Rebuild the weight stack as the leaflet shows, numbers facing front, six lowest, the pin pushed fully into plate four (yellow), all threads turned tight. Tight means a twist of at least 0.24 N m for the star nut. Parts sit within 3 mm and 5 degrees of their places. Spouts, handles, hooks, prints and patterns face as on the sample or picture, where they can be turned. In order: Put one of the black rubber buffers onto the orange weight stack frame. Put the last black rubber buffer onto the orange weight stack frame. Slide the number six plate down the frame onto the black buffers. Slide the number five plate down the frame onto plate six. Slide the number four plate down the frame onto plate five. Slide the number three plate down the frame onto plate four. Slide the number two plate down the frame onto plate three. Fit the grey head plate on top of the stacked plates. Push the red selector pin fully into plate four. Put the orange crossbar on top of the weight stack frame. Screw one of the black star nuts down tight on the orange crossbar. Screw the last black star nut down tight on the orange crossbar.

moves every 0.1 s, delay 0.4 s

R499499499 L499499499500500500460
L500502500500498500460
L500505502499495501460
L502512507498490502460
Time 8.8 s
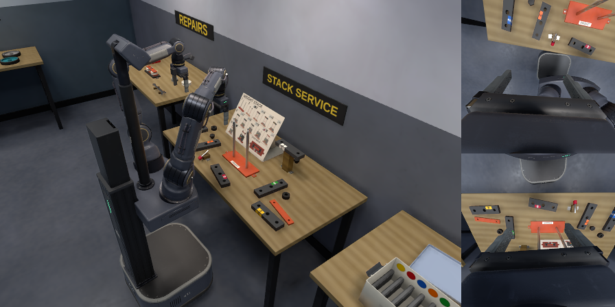C535 R485692596500600500438500579110e468636520 L431680662500600500562500422110e363637627

L504520512497485503469
L506528516495479505500
L507533519493475505500
L508536522492472505500
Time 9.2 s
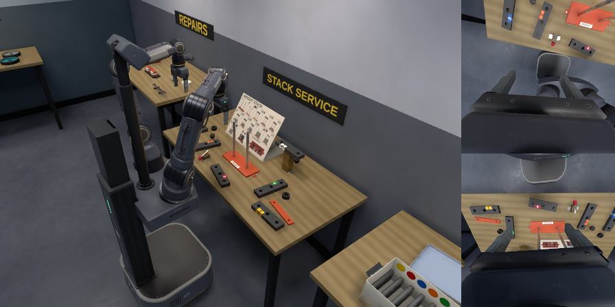C535 R484692596500600500438500579110e468636520 L431682664498600498568500427078e364637628

L509537523492471504500
L510537522492471503500
L511537522492471502500
L511536522491472501500
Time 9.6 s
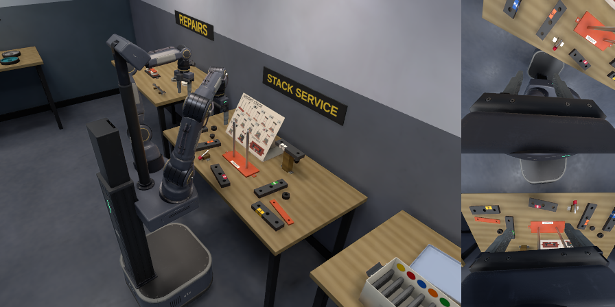C535 R485692596500600500438500579110e468636520 L434694670494599489586500449062e371637632

L512536524491472500500
L513536524491472499500
L514535524492471498500
L514535526492471497500
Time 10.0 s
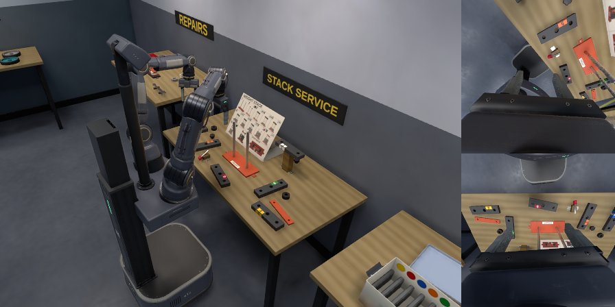C535 R485692596500600500438500579110e468636520 L439710680497597474599500490062e382641641

L515535527492471496500
L516535527492472495500
L516535527493472494500
L516535529494471493500
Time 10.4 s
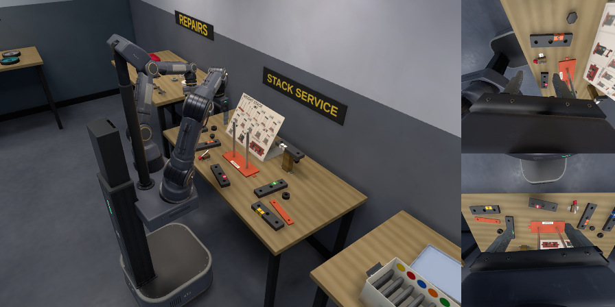C535 R485692596500600500438500579110e468636520 L444725691512592463595501531062e391647651

L516535530494471493500
L516535529495471492500
L516535530496471492500
L516534531497472491500
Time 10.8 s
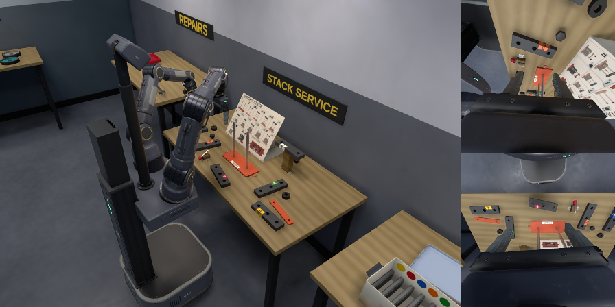C535 R484692596500600500438500579110e468636520 L451741703534586462574500567062e395657662

L516534531498472491500
L515534532499471491500
L515534533499471490500
L513531530500474491500
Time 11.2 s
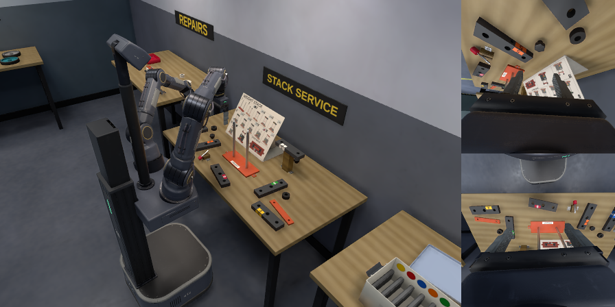C535 R484692596500600500438500579110e468636520 L458756716556579475540501592062e396667670

L511528526501477492500
L509519518502483494500
L506512511502489497500
L503505506501494498500
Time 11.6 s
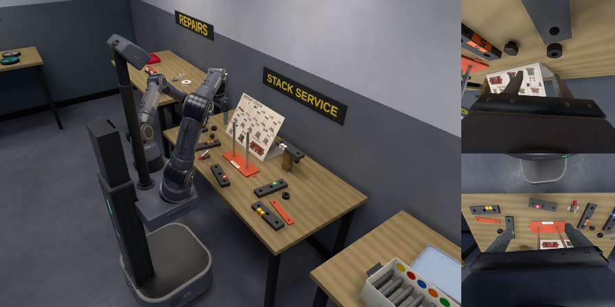C535 R484692596500600500438500579110e468636520 L464771731572570500500501600062e395677677

L502500502501497499500
hold
hold
hold
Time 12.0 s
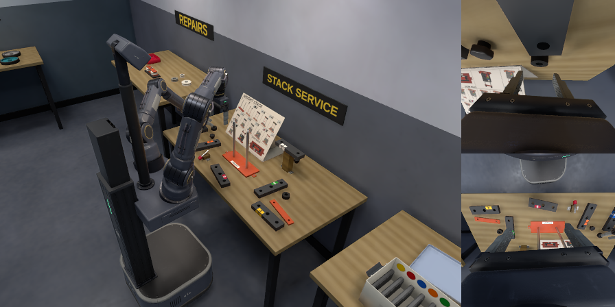C535 R484692596500600500438500579110e468636520 L467780738574564517477501597062e393686682

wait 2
L499497498
hold
L500498498
hold
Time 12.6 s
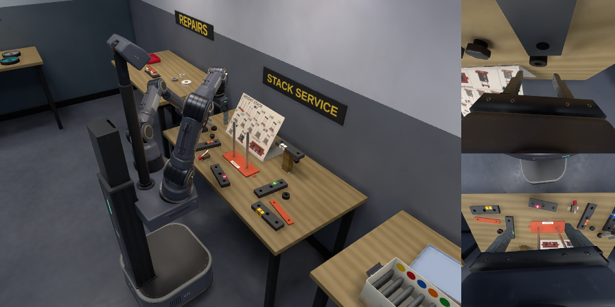C535 R484692596500600500438500579110e468636520 L467780739574564518476500597062e392686682

hold
L502505499
L505512500
L509519501500501500500
L511522501
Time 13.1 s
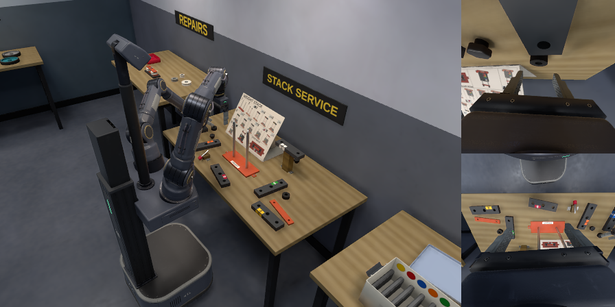C535 R484692596500600500438500579110e468636520 L467779738575564518476500597062e392686681

L510519500
L507512500
L504505500
hold
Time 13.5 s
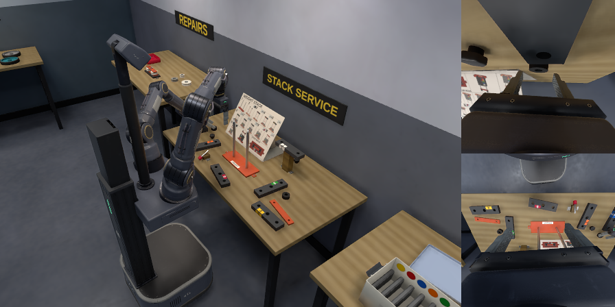C535 R484692596500600500438500579110e468636520 L470787739575564517477500597062e395693683

hold
L499499499500500500475
hold
hold
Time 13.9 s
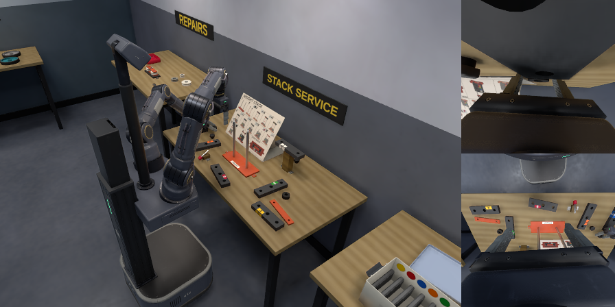C535 R484692596500600500438500579110e468636520 L472790739575564517477500597062e397696684

hold
hold
hold
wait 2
L500493498
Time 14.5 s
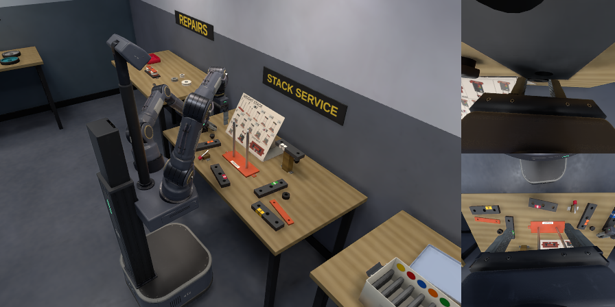C535 R484692596500600500438500579110e468636520 L472790739575564517477500597041e397696684

L500485498
L501472496500501500500
L503464492500503500500
L507463481500507500500
L512465470500510500500
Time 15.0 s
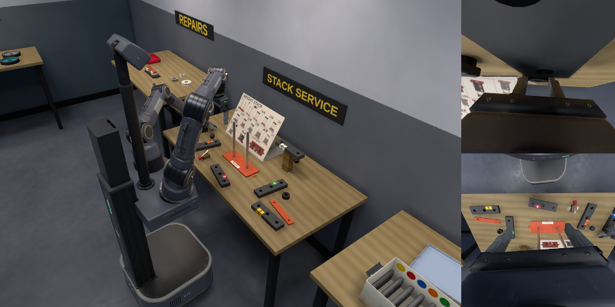C535 R484692596500600500438500579110e468636520 L472789739575564517477500597039e397696684

L515466462500512500500
L517466459500513500500
L517465458500514501500
L516465458500514501500
